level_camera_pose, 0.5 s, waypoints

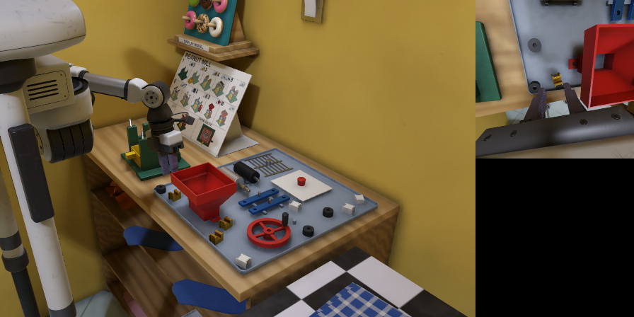R -188 609 1105, 13 98 -12, 69 -18 -70, 35. Base. Camera 693, 0 46 89, 100 -1 0
R453652526513598488569482430035 B500500500

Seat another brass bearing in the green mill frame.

R455665523513598487570481431035
